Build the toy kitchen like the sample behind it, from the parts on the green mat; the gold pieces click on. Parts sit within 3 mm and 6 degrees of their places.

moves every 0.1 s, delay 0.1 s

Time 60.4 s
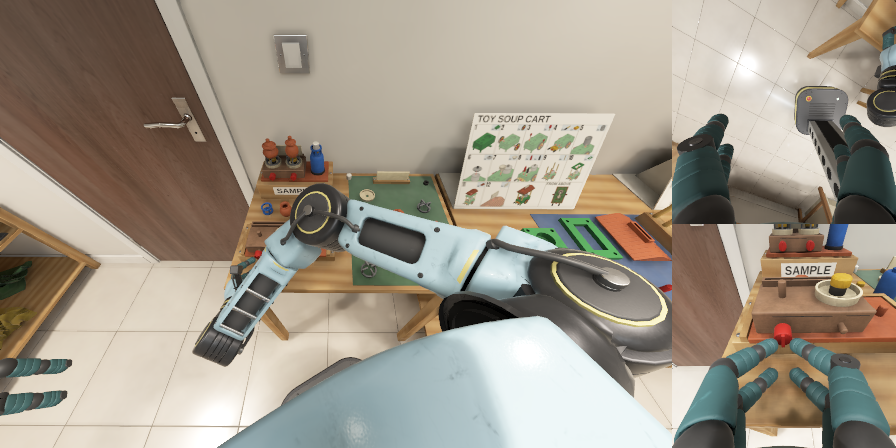C553 R447639319500544590600500500008t519488631i519512631m481512631r481487631e497568304 L399583245500600500588500547112t519566631i519434631m481434631r481566631e386556176 E472553

Rt500505500i500494500m500495500r500505500
Rt500505500i500494500r500505500
R501499502t500501500m500495500r500505500
R501499505t500500499i500499499m500496500r500505500
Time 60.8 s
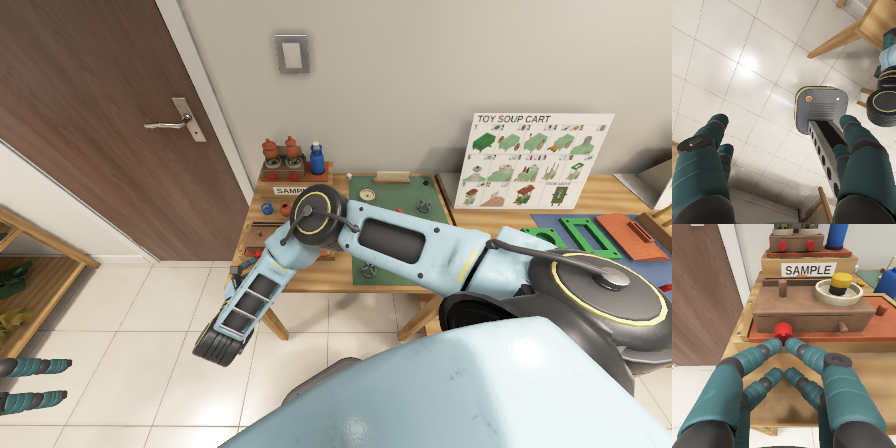C553 R447639319500544590600500500002t518491632i519509632m481508631r481492631e497568305 L399583246500600500588500547112t519566631i519434631m481434631r481566631e386556176 E472553

R500500508t500508496i500489494m500492496r500508496
R500499510t500514494i500480490m500484491r500516491
R500499511t500518491i500473485m500478486r500522486
R501500512i500473485r500521487
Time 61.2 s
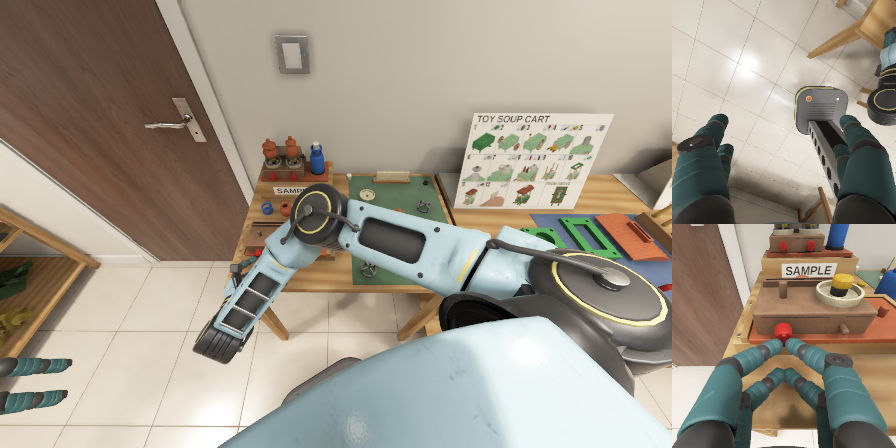C552 R446639321500544590600500500002t518492631i519509632m481505630r481495630e497568305 L399583246500600500588500547112t519566631i519434631m481434631r481566631e385555177 E472553

R501500513m500480488
R501500514
R501500514
hold
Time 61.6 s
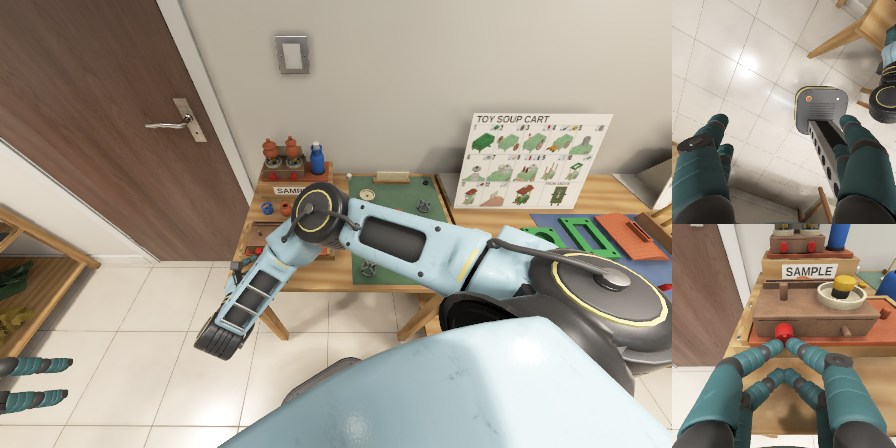C552 R446638322500544590600500500002t518492631i519510632m481505630r481495630e498568307 L399583246500600500588500547112t519566631i519434631m481434631r481566631e385555178 E472553

hold
R501501514
hold
hold
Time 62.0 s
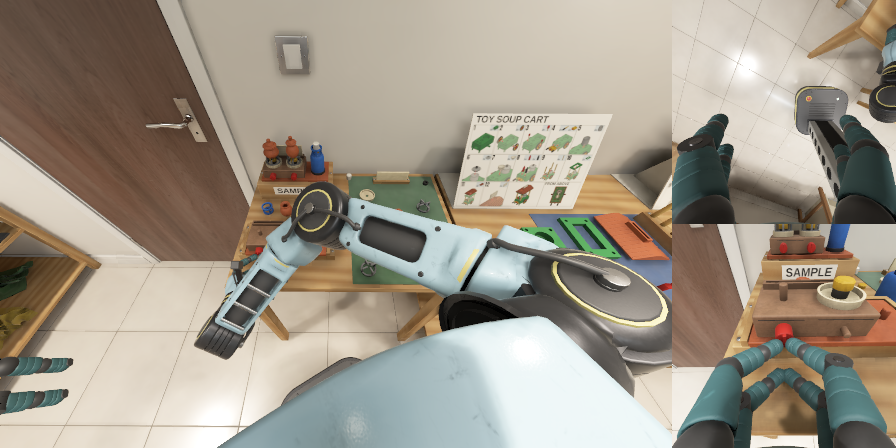C552 R446638323500544590600500500002t518491631i519509632m481505630r481495630e498568307 L399583246500600500588500547112t519566631i519434631m481434631r481566631e385555178 E472553

R500501510
R499501506
hold
hold
R499500511
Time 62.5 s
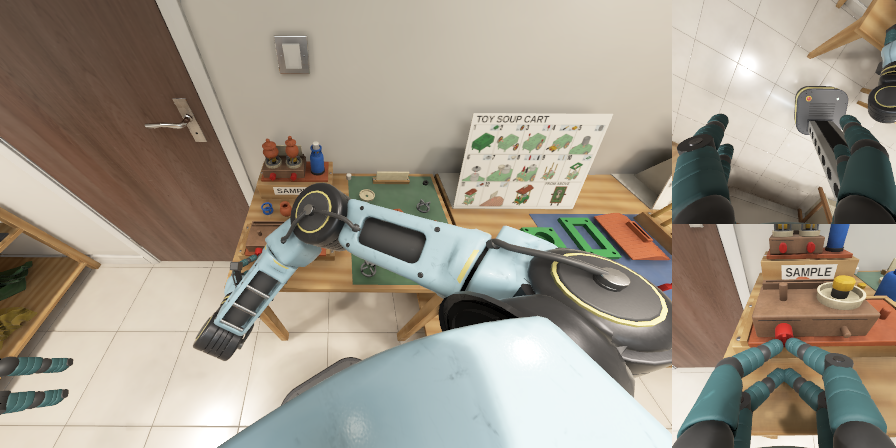C552 R446639321500544590600500500002t518492631i519509632m481505630r481495630e497568305 L399583246500600500588500547112t519566631i519434631m481434631r481566631e385555177 E472553

R499500515
R499500516
hold
R499501516
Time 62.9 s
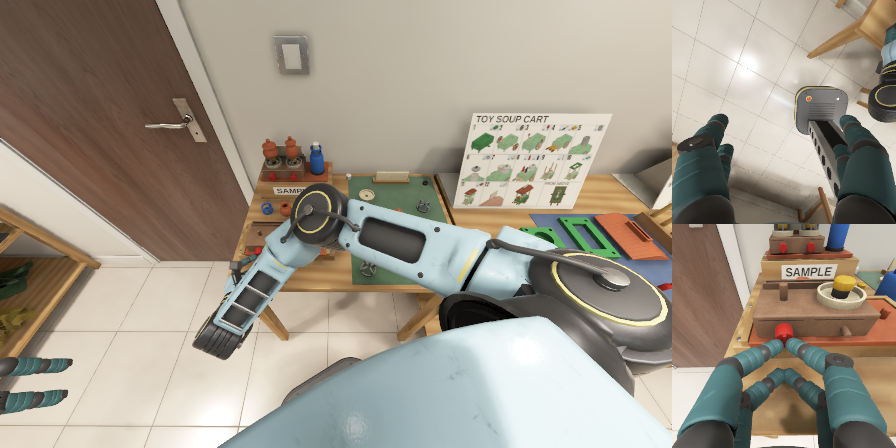C552 R446638323500544590600500499002t518492631i519510632m481505630r481495630e497568307 L399583246500600500588500547112t519566631i519434631m481434631r481566631e385556178 E472553

hold
hold
R499501511
R498501507
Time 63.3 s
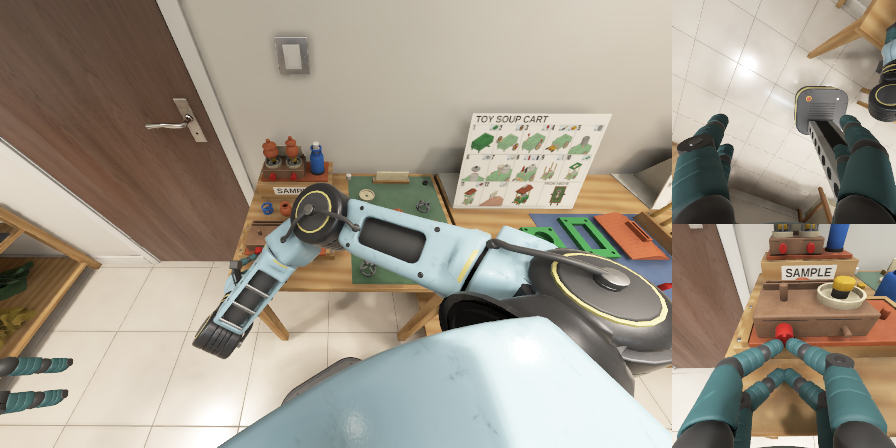C552 R446638323500543590600501499002t518492631i519510632m481505630r481495630e497568307 L399583246500600500588500547112t519566631i519434631m481434631r481566631e385555178 E472553

R497502506
R497501507
R497500512
R498500516
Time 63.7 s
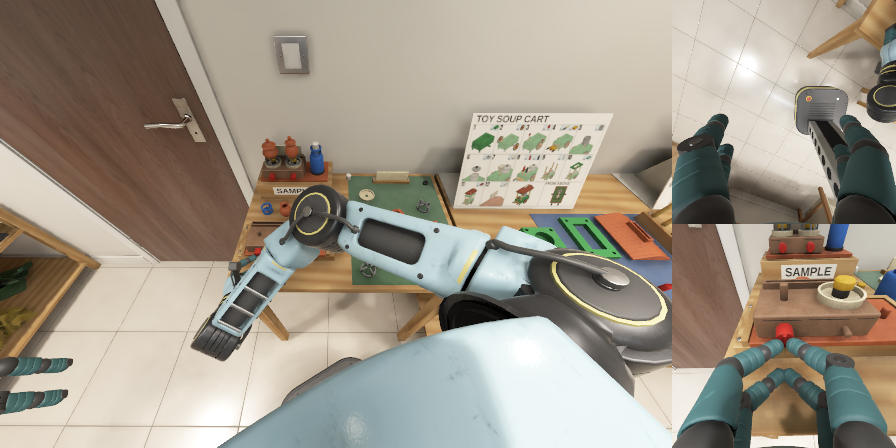C552 R445639322501544590600500499002t518492631i519510632m481505630r481495630e497569305 L399583246500600500588500547112t519566631i519434631m481434631r481566631e385555177 E472553

R498500517
hold
hold
hold
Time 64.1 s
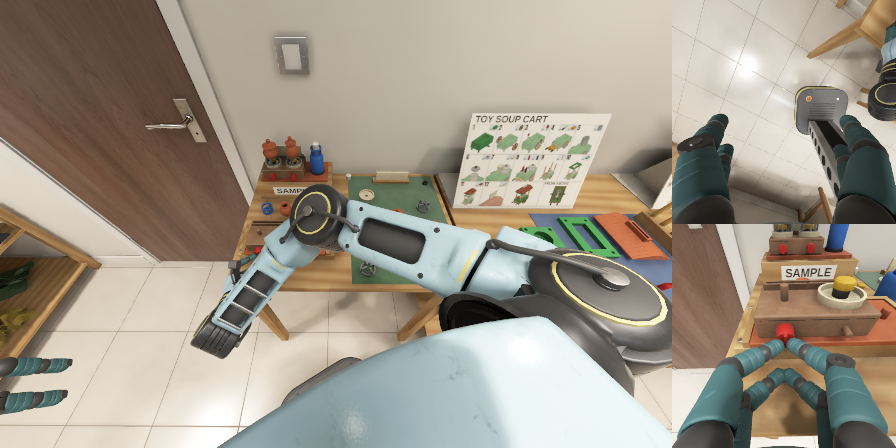C552 R445638323501544590600501499002t518493630i519511632m481505630r481495630e497568306 L399583246500600500588500547112t519566631i519434631m481434631r481566631e385556178 E472553

R500501507t501515492i500472485r500520488
R501500500t501509495i500480490m500488492r500512492
R501500499t501497499i500496497m500503499r500497499
R501500499t501489501i500508500m500513501r500487501
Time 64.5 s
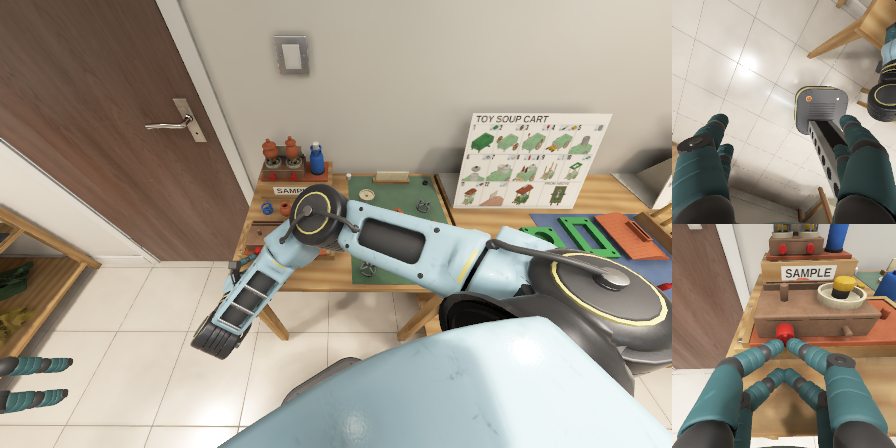C553 R446638321501544590600500499002t518492630i519510631m481506629r481494630e497568304 L399583246500600500588500547112t519566631i519434631m481434631r481566631e385555176 E472553

R502501501499498500500t500487501i500511500m500514502r500486502
R503503502499498499500t500488501i500512500
Rt500495500i500511500
Rt500499500i500503500r500497500
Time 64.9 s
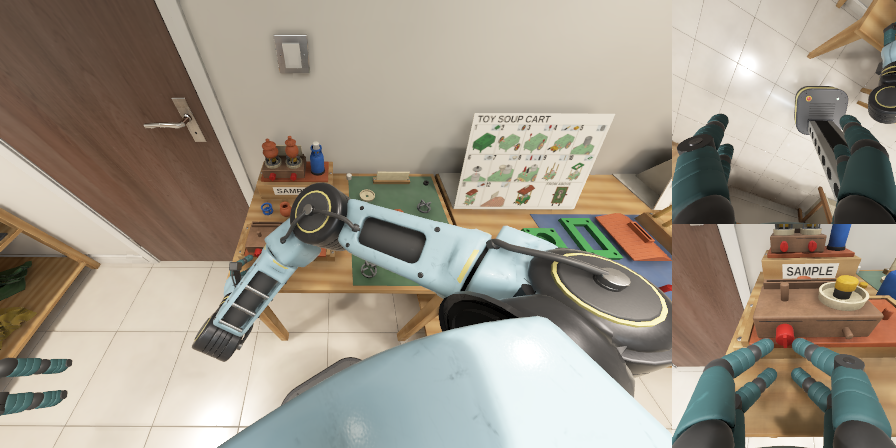C553 R446639321500545589600500501026t518479631i519521631m481519631r481481631e498568305 L399583245500600500588500547112t519566631i519434631m481434631r481566631e386556176 E472553

Rt500501500i500499500
hold
hold
R503496487497500501500t500489500i500510500m500512500r500489500
R507493476494501502500
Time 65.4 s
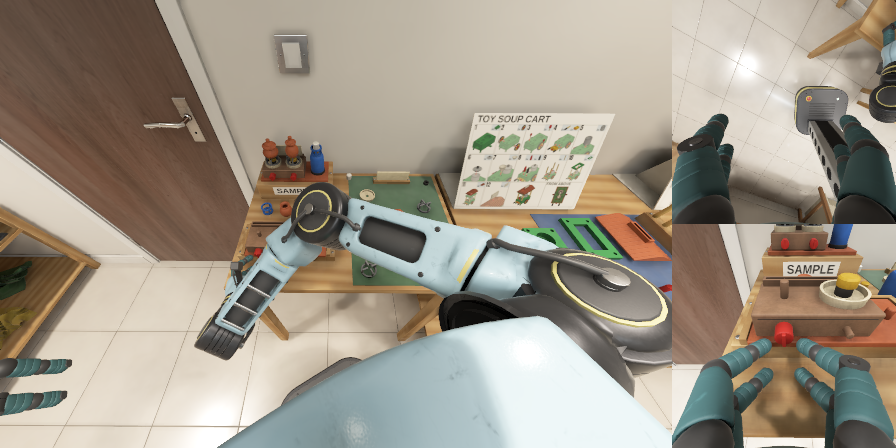C553 R446639321499546589600499501028t519478631i519522631m481521631r481478631e498568305 L399583245500600500588500547112t519566631i519434631m481434631r481566631e386556176 E472553

R520484472489502503500t500491500
R534477477484503504500
R547474487481504505500e534470541
R554476496479505506500e543466543
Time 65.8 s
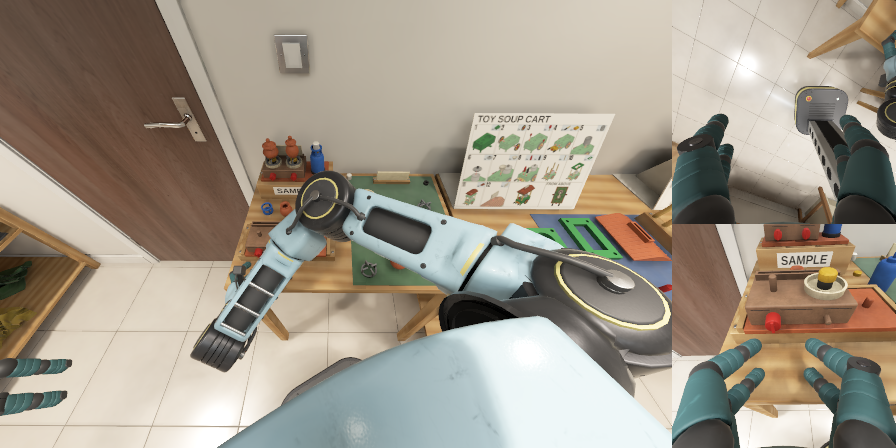C553 R453635313499557582600503499045t519469631i519530631m481531631r481469631e504562314 L399584245500600500588500547112t519566631i519434631m481434631r481566631e386556176 E472553

R556480502479506506500
R556484505478507505500
R555488506478507504500
R555491507478507504500
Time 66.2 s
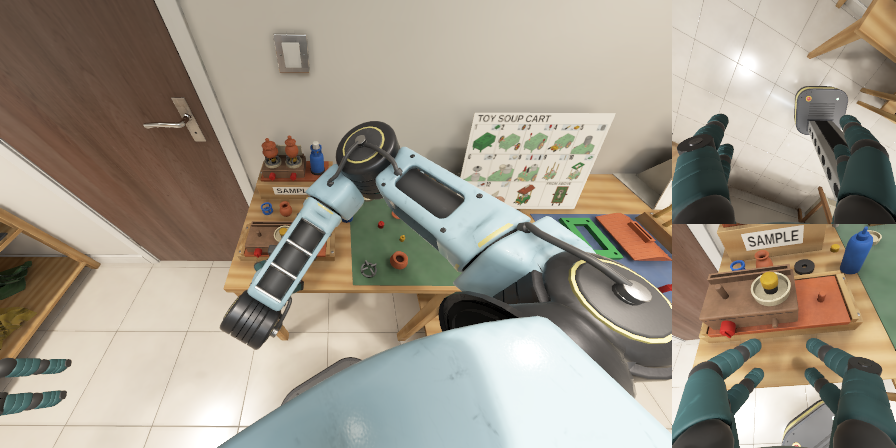C553 R473628313499577564599509491046t519469631i519531631m481531631r481469631e523553327 L399583245500600500588500547112t519566631i519434631m481434631r481566631e386556175 E472553

R554494508478507504500e582494521
R555496509478508503500
R555497510478508503500
R555499510478508502500
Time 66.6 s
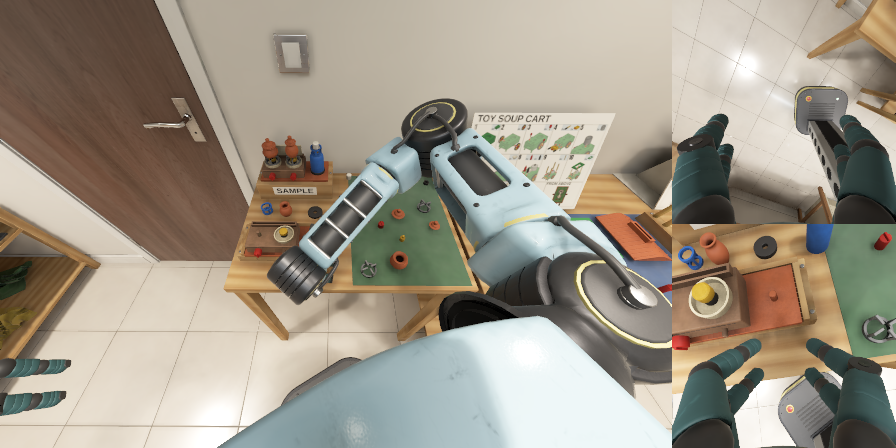C553 R491627316499591542598510480046t519469631i519531631m481531631r481469631e551550332 L399583245500600500588500547112t519566631i519434631m481434631r481566631e385556175 E472553

R556501510478508502500
R557504510478508502500
R558509510479507501500
R557513510480507501500
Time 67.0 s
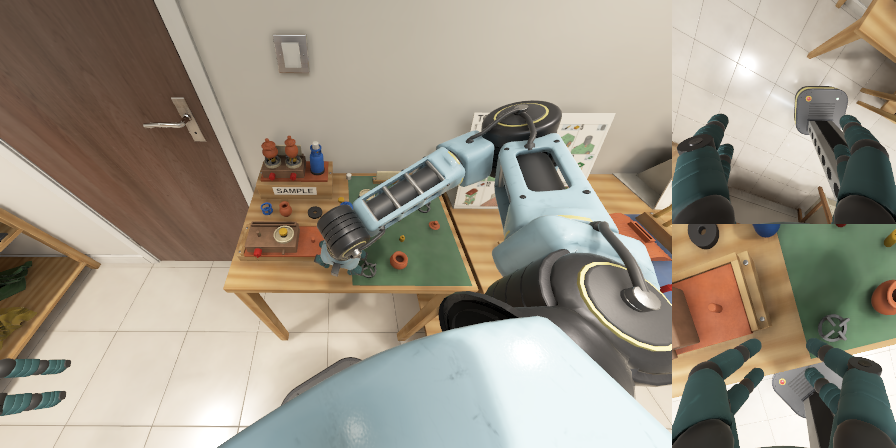C553 R507628318500598521596506471046t519469631i519531631m481531631r481469631e581550325 L399583245500600500588500547112t519566631i519434631m481434631r481566631e385556175 E472553

R547518509483506500500
R533520506487505500500
R518516503
hold
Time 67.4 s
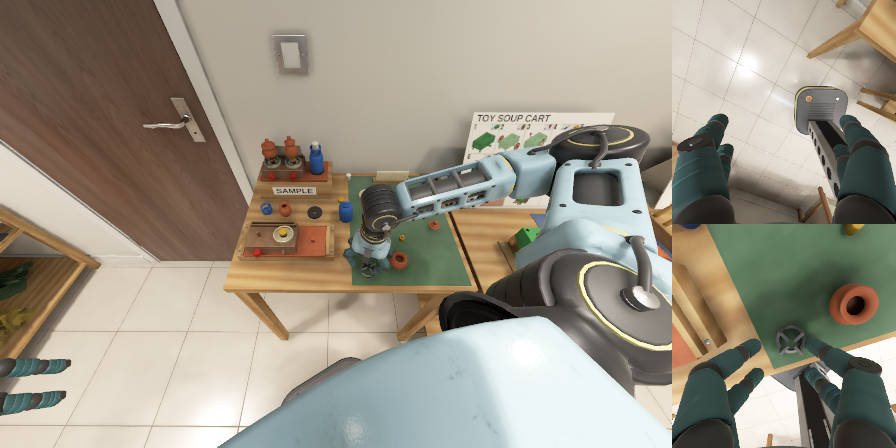C553 R522634321500600501593501464046t519469631i519531631m481531631r481469631e594553316 L398583245500600500588500547112t519566631i519434631m481434631r481566631e385556175 E472553

hold
hold
hold
hold
hold
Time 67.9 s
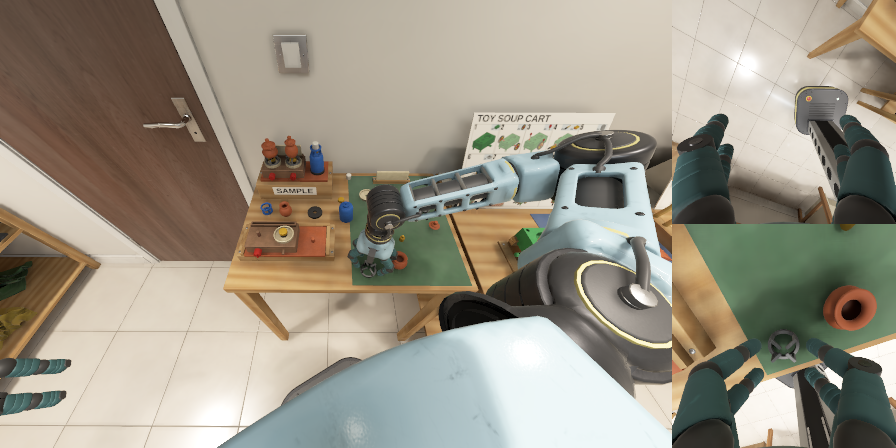C553 R523635321500600500593500464046t519469631i519531631m481531631r481469631e594553316 L399583245500600500588500547112t519566631i519434631m481434631r481566631e385556175 E472553

hold
R500500500
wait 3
R500507499
R500515499
R500519499
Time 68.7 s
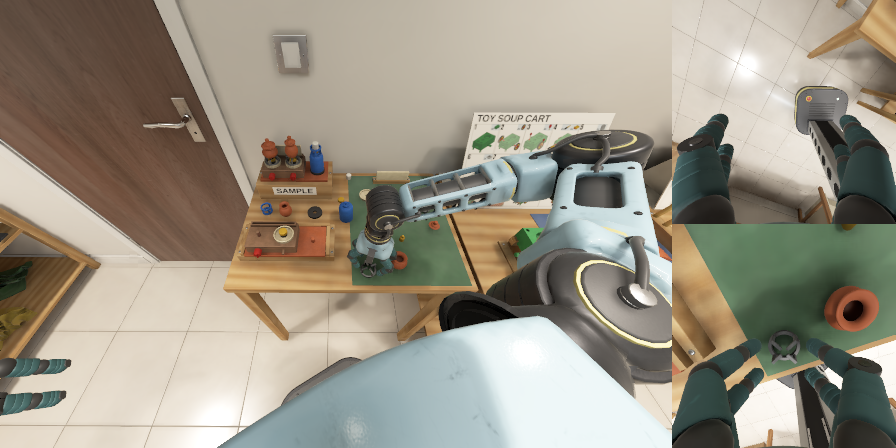C553 R522637321500600501593500464046t519469631i519531631m481531631r481469631e593554317 L399583245500600500588500547112t519566631i519434631m481434631r481566631e385556175 E472553

R501517499e494502505
R500511499e495500504
hold
hold
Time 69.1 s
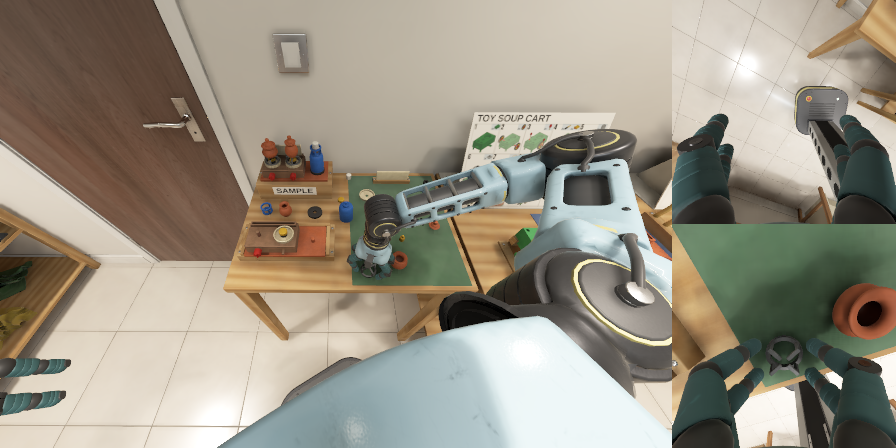C553 R522642321500600500593500464046t519469631i519531631m481531631r481469631e591554318 L399583245500600500588500547112t519566631i519434631m481434631r481566631e385556175 E472553

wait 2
Rt500512500i500489500m500488500r500512500
R501500500i500488500
Rt500511500i500489500m500488500r500511500
Rt500503499i500495499m500494498r500505498
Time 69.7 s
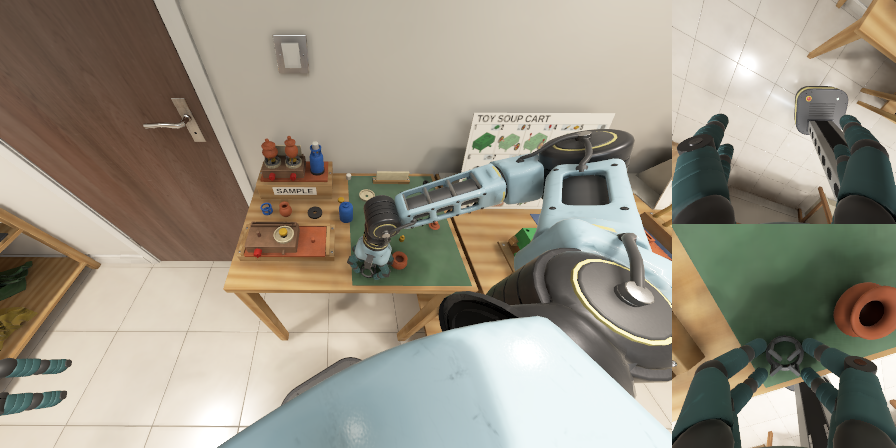C553 R522642321500600500593500464028t519478632i519523631m481523632r481478632e591554318 L399583245500600500588500547112t519566631i519434631m481434631r481566631e385556175 E472553

Rt500503498i500495498m500494497r500506497
hold
R499492500499501500500t500502499i500496499m500496499r500504499
R495479501499503500500i500497499m500497499r500503499
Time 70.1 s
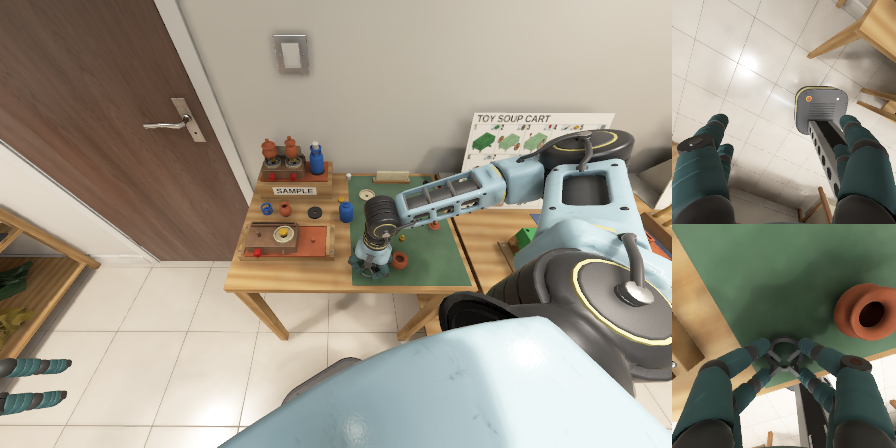C553 R522642321500600500593500464028t519478630i519522631m481522631r481478630e591554318 L399583245500600500588500547112t519566631i519434631m481434631r481566631e385556175 E472553

R484467504500505500500
R469461509500507500500
R456461513500509500500i500496499m500496499
R447463515500510500500i500495499m500495499r500504499
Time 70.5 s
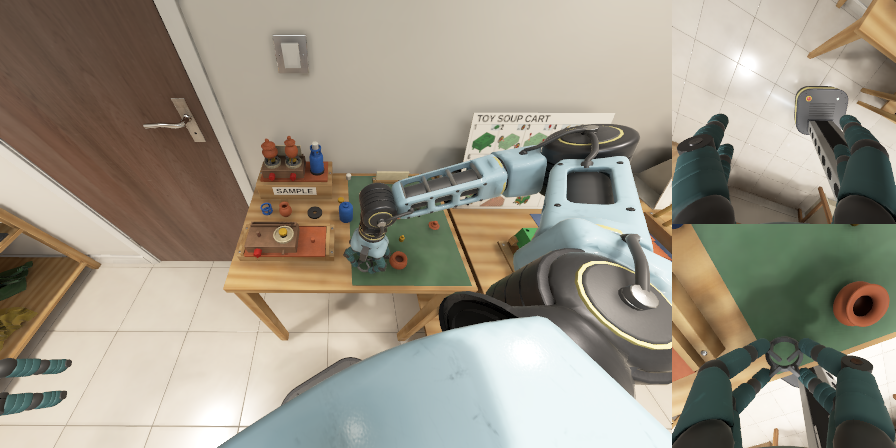C553 R514630324500600500590500457028t519478630i519523631m481523631r481478630e586551322 L398583245500600500588500547112t519566631i519434631m481434631r481566631e385556176 E472553

R444466516500512500500i500496499m500496499r500503500e449483525
R442469516500512501500
R442471516500513501500
R441472517500512501500i500497499
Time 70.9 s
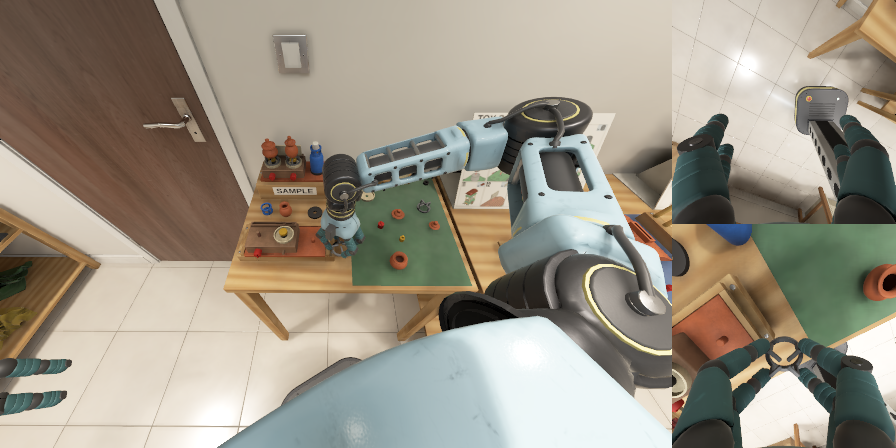C553 R495619329501600500583499445028t519478631i519522631m481523631r481478631e569546329 L399583245500600500588500547112t519566631i519434631m481434631r481566631e385556175 E472553

R440475517501512501500i500496499r500504499
R439478518501512501500i500495499m500495499r500505499
R442485517501511501500t500503500
R448494515501509501500
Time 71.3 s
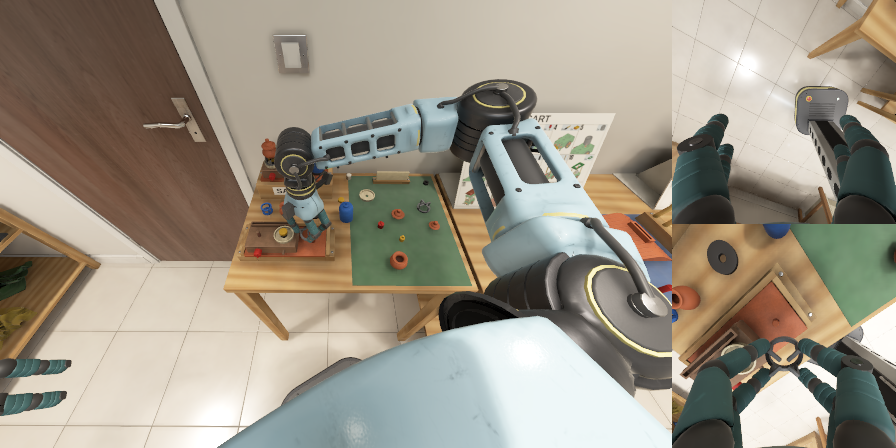C553 R477612335501600500576499435028t519478631i519522630m481522631r481478631e549543332 L399583245500600500588500547112t519566631i519434631m481434631r481566631e385556175 E472553

R460504511501507501500t500503499
R477514507
R491516504
R499512502501501501500
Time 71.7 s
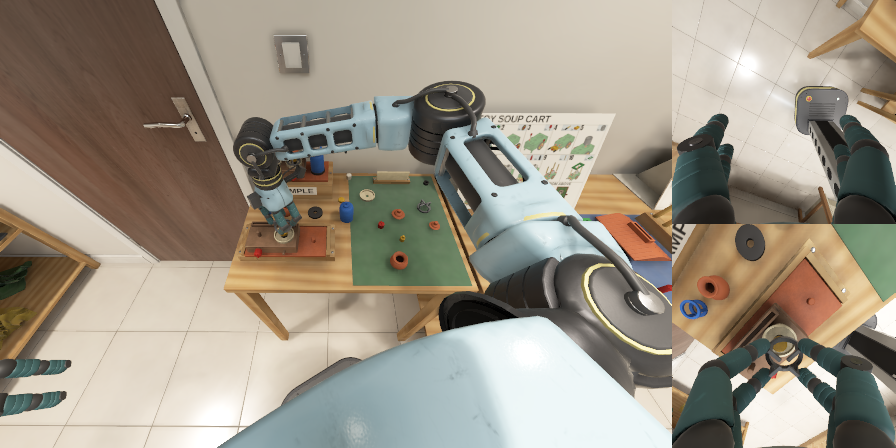C553 R464615338501600500571500429028t519478630i519522631m481522631r481478631e539546331 L399583245500600500588500547112t519566631i519434631m481434631r481566631e386556175 E472553

Rt500502500i500496499m500496499r500504499
Ri500497499m500497499r500503499
hold
hold
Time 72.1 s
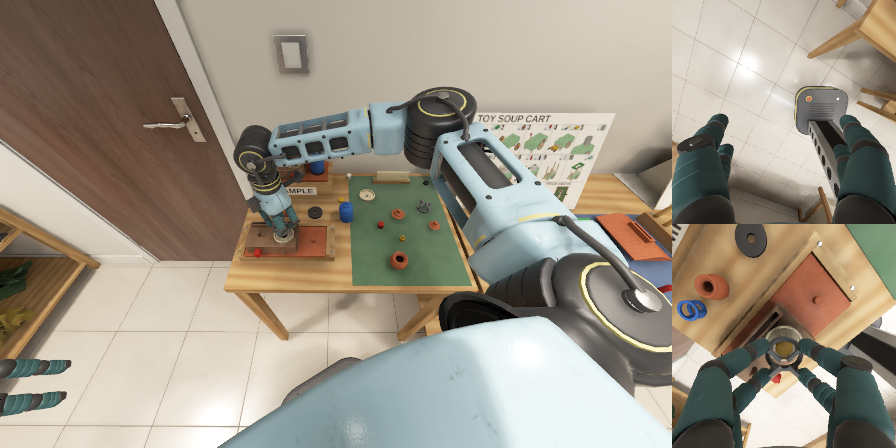C553 R463616339500600500570500429028t519478631i519522630m481522631r481478631e538546331 L399583245500600500588500547112t519566631i519434631m481434631r481566631e386556175 E472553

hold
hold
R503499500
hold
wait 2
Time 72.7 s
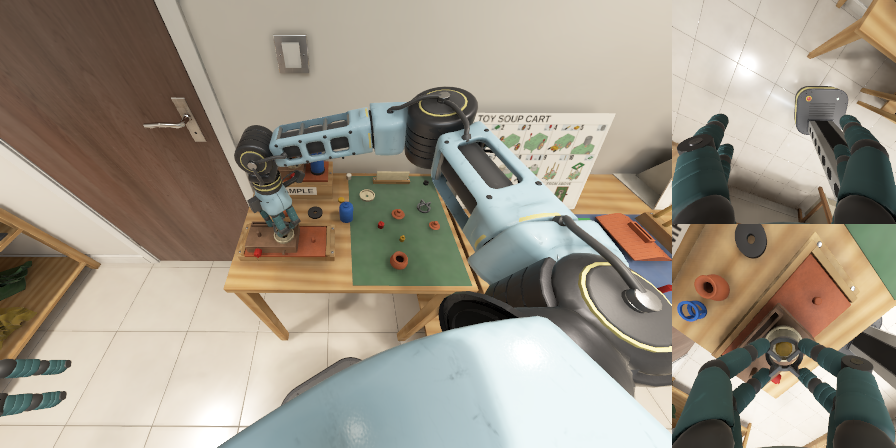C553 R464616339500600500570500429028t519478631i519522630m481522631r481478631e539546331 L399583245500600500588500547112t519566631i519434631m481434631r481566631e385556175 E472553

hold
R501502500500500499500
R500504500501499499500
R500507500
R501509500
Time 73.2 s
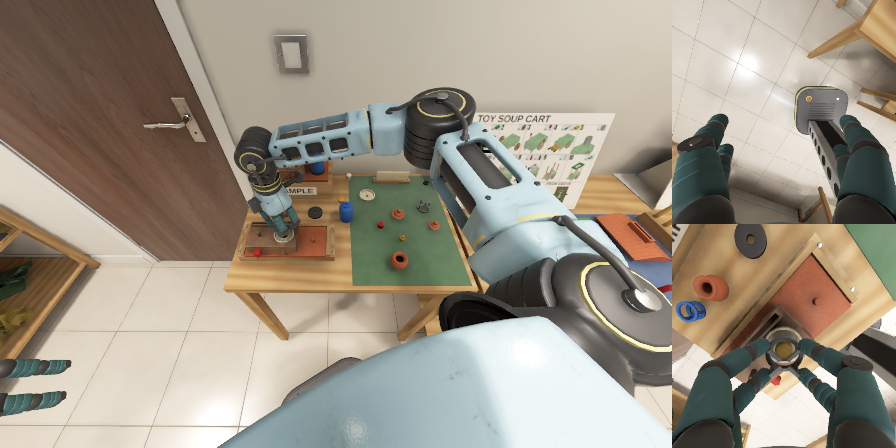C553 R463617339501600501571500429028t519478631i519522630m481522631r481478631e538547331 L399583245500600500588500547112t519566631i519434631m481434631r481566631e386556175 E472553

R502510500
R502511500
R501512499
R501512499
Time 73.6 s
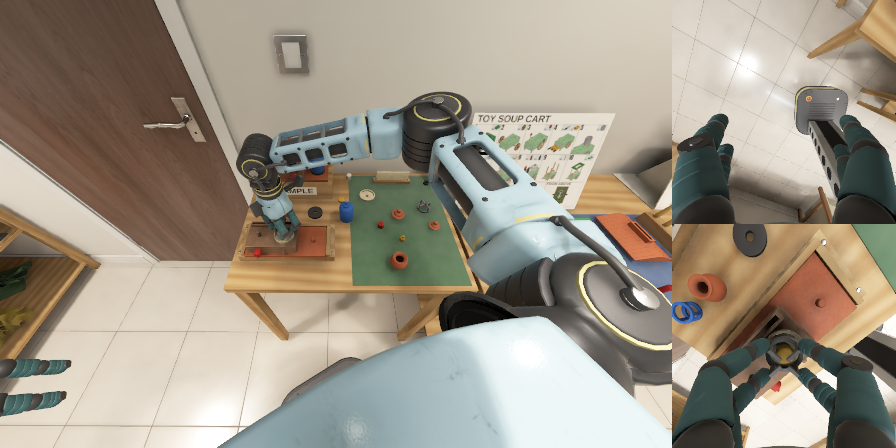C553 R463622339501600501571500429028t519478631i519522630m481522631r481478631e538548331 L399583245500600500588500547112t519566631i519434631m481434631r481566631e385556175 E472553

R501508499
hold
hold
hold
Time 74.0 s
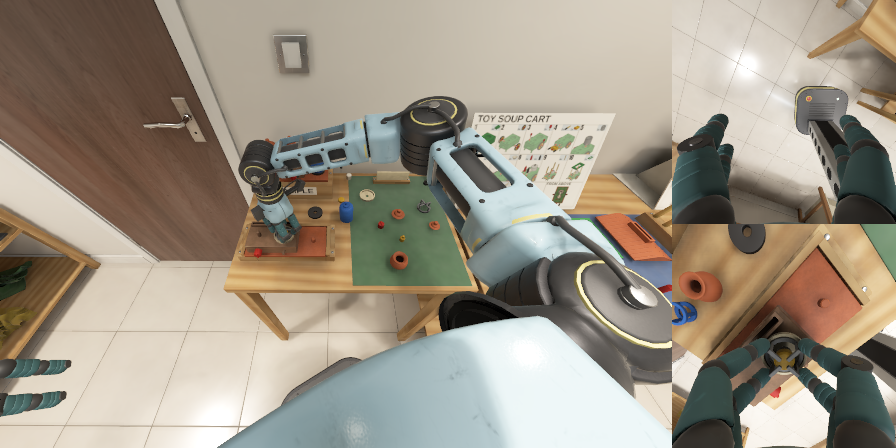C553 R463623339501600501571500429028t519478631i519522630m481522631r481478631e537550331 L399583245500600500588500547112t519566631i519434631m481434631r481566631e385556175 E472553

Ri501497500m500498500
R501500500t500501500i500499500m500499500r500501500
Rt500499500i500501500m500501500r500499500
Rt500496500i500503500m500503500r500496500
Rt500494500i500505500m500505500r500494500
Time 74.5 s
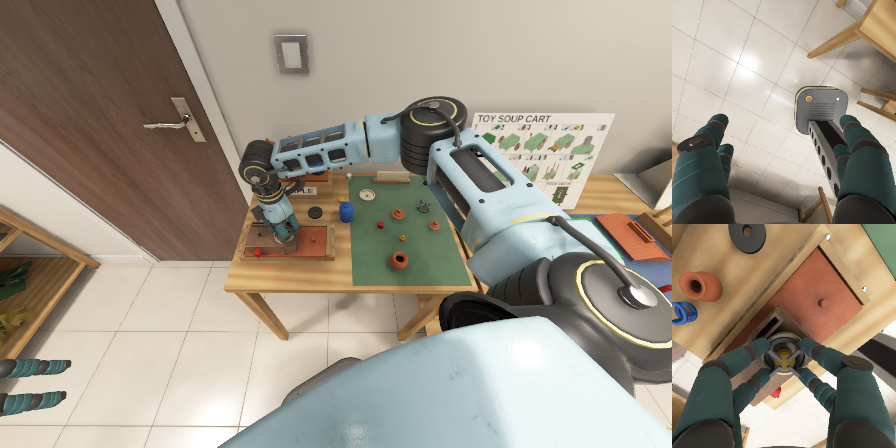C553 R463623339501600501571500429033t519476631i519525631m481524631r481476631e537550331 L399583245500600500588500547112t519566631i519434631m481434631r481566631e386556175 E472553

Rt500485500i500515500m500514500r500485500
Rt500488500i500512500m500512500r500488500
hold
hold
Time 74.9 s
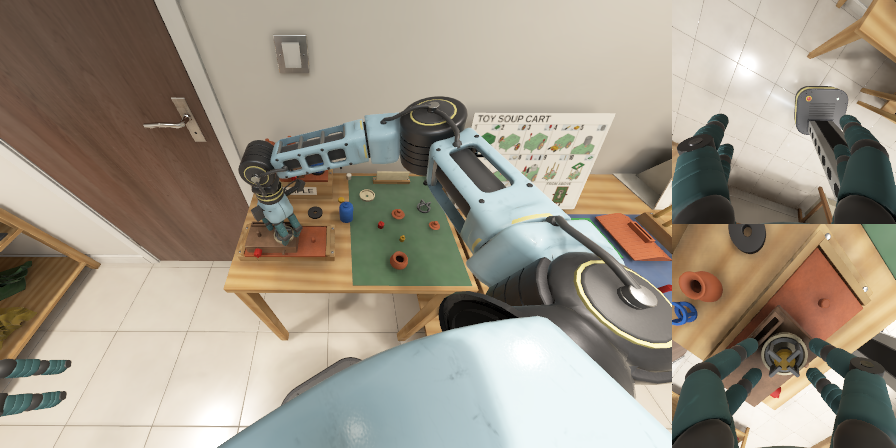C553 R463623339501600501571500429057t519463631i519537631m481537631r481463631e537550331 L399583245500600500588500547112t519566631i519434631m481434631r481566631e385556175 E472553

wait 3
R502498499
R502489499
R504479500e502486500
R512473505e511484501
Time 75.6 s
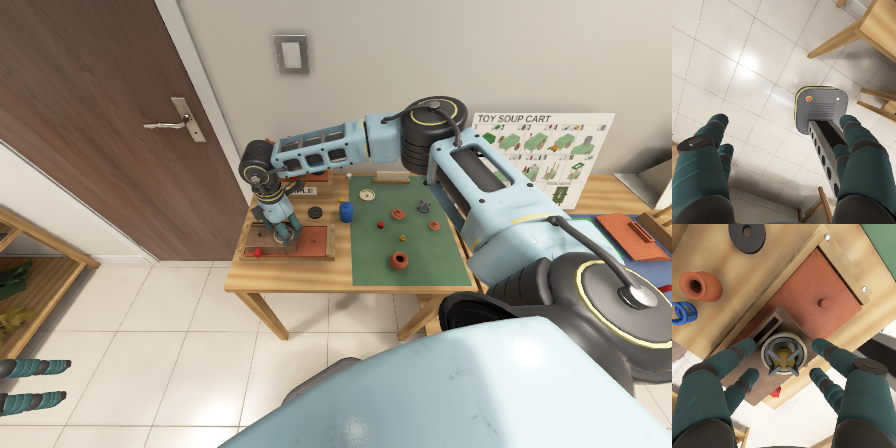C553 R464622339501600501571500429058t519463631i519537631m481537631r481463631e538548331 L399583245500600500588500547112t519566631i519434631m481434631r481566631e386556175 E472553

R524474510
R539480518
R551488523
R558496526
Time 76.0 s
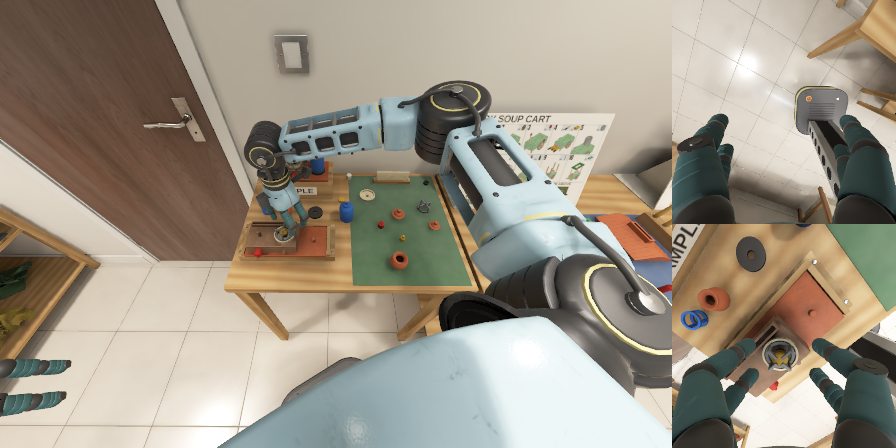C553 R472614343500600502571501429058t519463631i519537631m481537631r481463631e549544332 L399583245500600500588500547112t519566631i519434631m481434631r481566631e386556175 E472553

R561500527
R561503528
R560505528
R560507527
